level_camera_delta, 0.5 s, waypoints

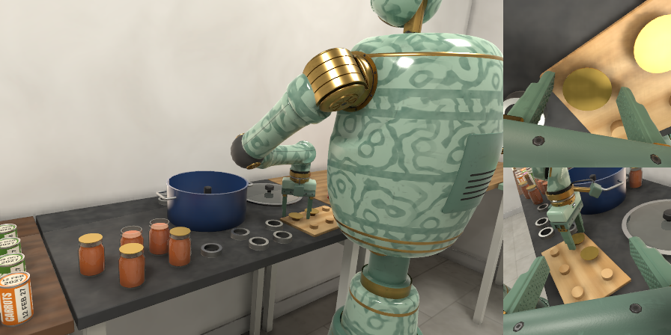R 405 289 1270, -92 29 -25, -26 0 97, 90. L 177 449 1155, 0 100 0, 99 0 -12, 70. Base. Camera 479, 1 25 97, 100 -6 0

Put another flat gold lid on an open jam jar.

R500499500501500500500 L500503499499500500500 B500500501
